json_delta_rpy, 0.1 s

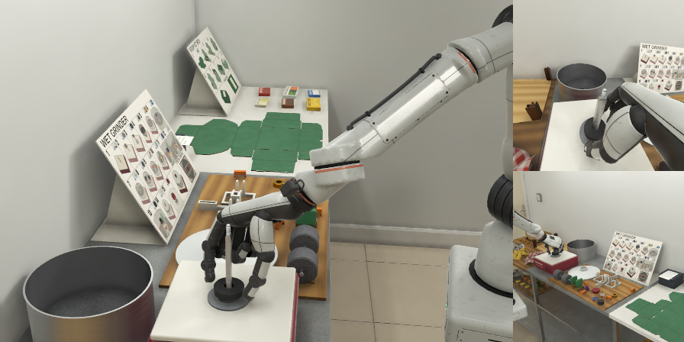R 580 347 910, 14 40 -91, 94 -33 0, 44, tips 21 22 177, 22 111 178, 9 62 104, -14 58 88, -30 55 81. Base. Camera 266 1207 1541, 27 -87 -41, -95 -30 1

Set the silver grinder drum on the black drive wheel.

{"arm": {"ring": {"ring_x": 0.0, "ring_y": 0.1, "ring_z": 2.0}, "little": {"little_x": 0.2, "little_y": -0.2, "little_z": 0.9}}}
